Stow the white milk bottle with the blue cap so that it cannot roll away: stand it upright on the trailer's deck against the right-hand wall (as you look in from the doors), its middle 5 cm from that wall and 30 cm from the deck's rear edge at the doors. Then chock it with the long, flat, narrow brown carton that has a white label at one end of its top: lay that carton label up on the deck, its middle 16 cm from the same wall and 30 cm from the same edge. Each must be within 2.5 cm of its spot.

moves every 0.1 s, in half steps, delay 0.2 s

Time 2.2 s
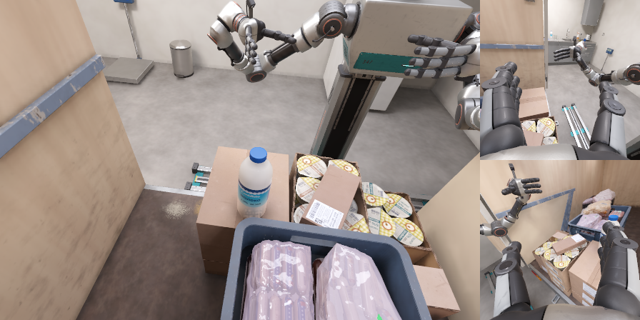C546 R528573439555510417417509446126t500425645i523574647m500574647r477574647e524634529 L604554392410507542542499591126t500576645i523426647m500426647r477426647e696609411

hold
B500497503
B500490512
B500480524
B499470535
B498461545
B497453554
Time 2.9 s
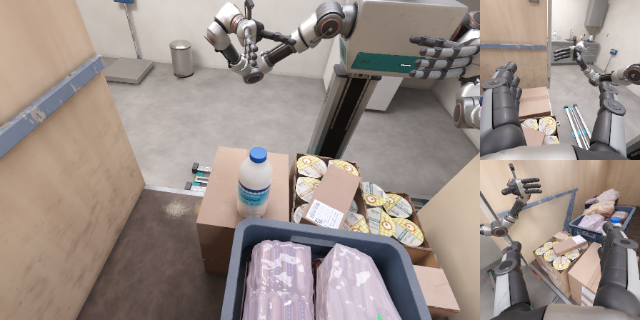C546 R526573432561510421420509440126t500425645i523574647m500574647r477574647e516634521 L606554390407507536536499593126t500576645i523426647m500426647r477426647e695609415

B494446562
B491441568
B488438572
B483437574
B479438574
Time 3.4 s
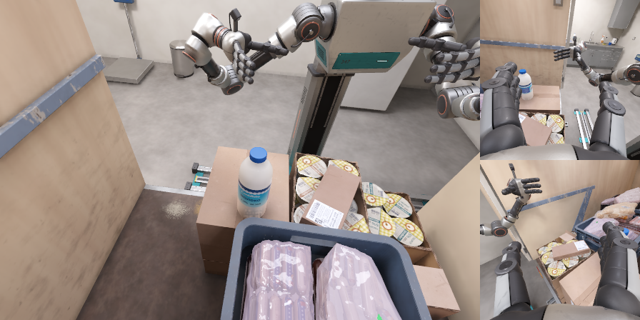C546 R521573408578510438437509423126t500425645i523574647m500574647r477574647e489634492 L608554387401507513513499599126t500576645i523426647m500426647r477426647e689609432

B477440573
B475445570
B474451565
B474458558
B476465549
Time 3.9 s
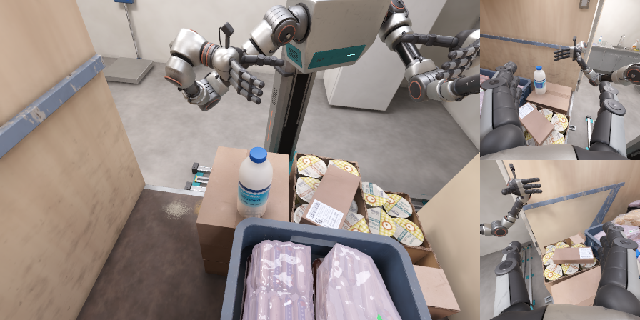C546 R522574390592510462461509408126t500425645i523574647m500574647r477574647e469634463 L611554393401507485485499599126t500576645i523426647m500426647r477426647e678609459

B481473539
B486481529
B491489517
B496497506
hold
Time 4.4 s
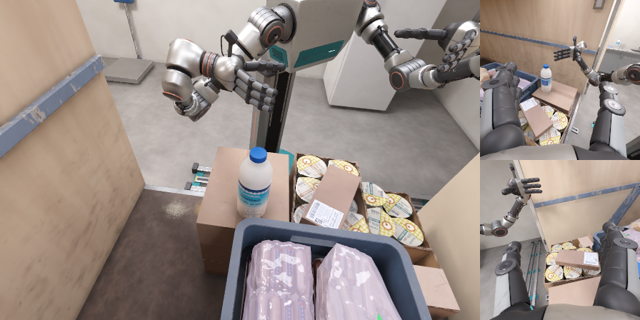C546 R525574385596510475474509404126t500425645i523574647m500574647r477574647e462634449 L613554400404507472472499596126t500576645i523426647m500426647r477426647e670609475

hold
hold
hold
hold
hold
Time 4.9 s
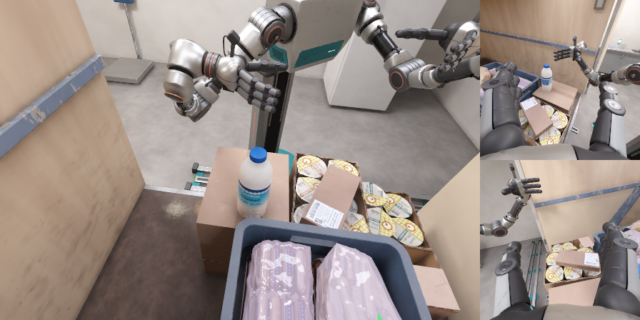C546 R525574385596510474474509404126t500425645i523574647m500574647r477574647e463634449 L613554400404507472472499596126t500576645i523426647m500426647r477426647e670609475

hold
hold
hold
R496504497505508504500 L507490505
R493506492509516509500t500501500 L518478513
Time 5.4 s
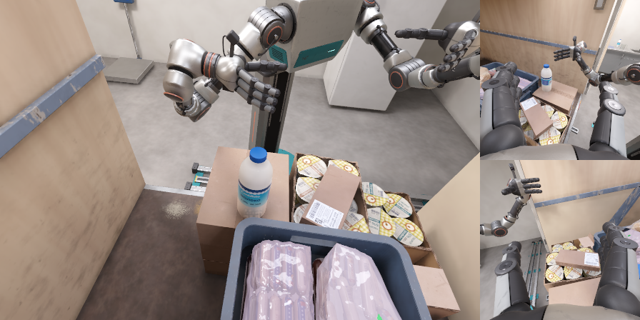C546 R525574385596510475474509404126t500425645i523574647m500574647r477574647e462634449 L613554400404507472472499596126t500576645i523426647m500426647r477426647e670609475

R493508490512522514500t500504502i500498501m500498501r500498501 L527468520
R489510488516526516500t500502500i500498500m500498500r500498500 L534460525
R488510486516528516500t500504502i500498501m500498501r500498501 L537456526
R491510487516528516500t500500499i500499499m500499499r500499499 L537454526
R490512485517528518500t500502500i500499500m500499500r500499500 L537454526
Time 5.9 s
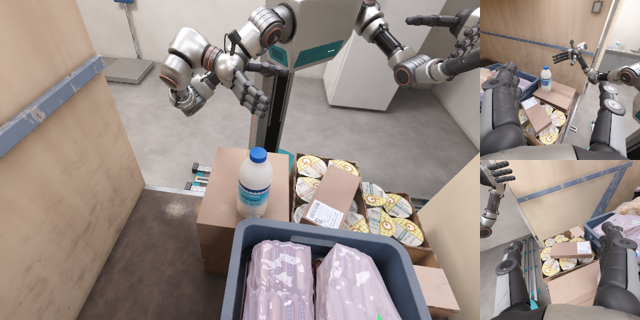C546 R522576382587525457453516413126t500428646i523572647m500572647r477572647e456629453 L621545405404507472472499596126t500576645i523426647m500426647r477426647e675604476

R490512485517528518500t500509502i500496501m500496501r500496501 L536458524
R490510485516530516500t500500499i500501500m500501500r500501500 L530464518
R491510487516530516500t500505502i500497501m500497501r500497501 L521476514
R490512485517528518500t500497498i500500499m500500499r500500499 L508488507
R490512485517528518500t500502500i500499500m500499500r500499500 L503496501
